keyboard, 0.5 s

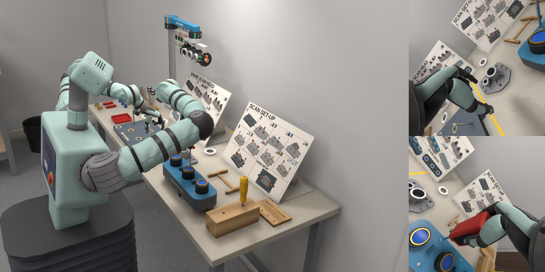R -48 680 1399, 3 100 -6, 83 1 56, 36, tips 13 13 105, 17 62 105, 3 62 105. L -215 776 1580, -1 100 0, -91 -1 -42, 40, tips 13 -3 105, 13 -75 105, 6 -37 62. Base. Camera 1746, 1 46 89, 100 -1 0

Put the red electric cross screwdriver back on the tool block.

R> f5 s1 x15 L> x1
